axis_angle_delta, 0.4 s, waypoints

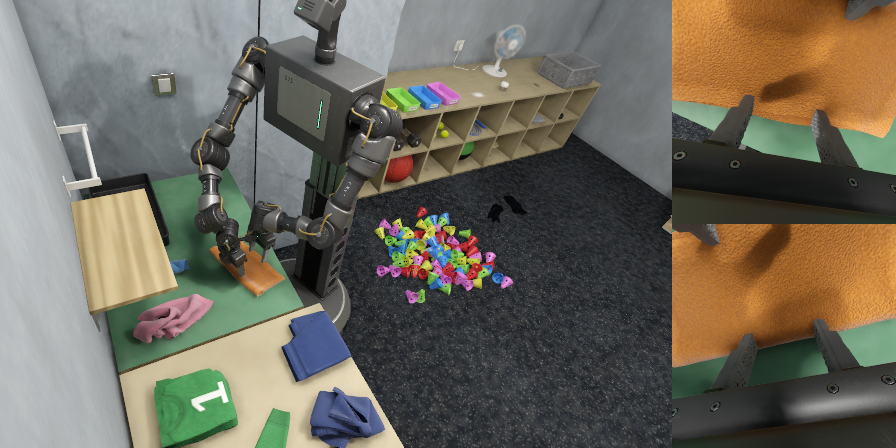R 409 -3 798, -14 1 -99, 6 100 1, 63. L 303 1 797, 14 -1 -99, -6 -100 0, 63. Base. Camera 1062 803 2058, -61 -39 -69, -64 75 15

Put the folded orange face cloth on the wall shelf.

right position: 0.1 0.0 -1.7; rotation: -0.94 0.34 -0.09 0.5
left position: 0.3 0.0 -1.6; rotation: -0.95 0.21 -0.24 0.1
base: 0.0 0.0 0.0
